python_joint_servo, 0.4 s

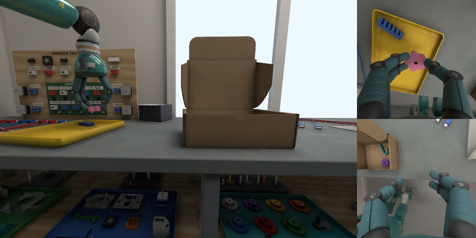R joints 126 121 -66 123 -63 84 -55, 419 -353 992, 33 19 -92, 6 -98 -18, 53, tips 0 -36 146, 12 35 147, -12 34 146. L joints 134 74 -96 84 -74 84 -47, 604 282 880, 6 0 -100, 11 -99 1, 28, tips 0 23 145, 12 -22 146, -12 -24 146. Torso joints 316. Base. Head 2 8. Camera 180 3 897, 99 3 -14, 3 -100 0
right.servo_j([2.208, 2.109, -1.154, 2.148, -1.105, 1.473, -0.968])
right.gripper.move(0.053)
right.move_thumb(0.000, -0.036, 0.146)
right.move_index(0.012, 0.035, 0.147)
right.move_middle(-0.012, 0.034, 0.146)
left.servo_j([2.339, 1.295, -1.677, 1.469, -1.286, 1.468, -0.820])
left.gripper.move(0.028)
left.move_thumb(0.000, 0.023, 0.145)
left.move_index(0.012, -0.022, 0.146)
left.move_middle(-0.012, -0.024, 0.146)
torso.move(0.316)
base.move(0.000, 0.000, 0.000)
head.move(0.035, 0.140)

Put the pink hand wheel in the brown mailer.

left.servo_j([2.454, 1.263, -1.620, 1.642, -1.247, 1.581, -0.643])
left.gripper.move(0.014)
left.move_thumb(0.000, 0.013, 0.141)
left.move_index(0.012, -0.014, 0.144)
left.move_middle(-0.012, -0.013, 0.144)
head.move(0.034, 0.139)
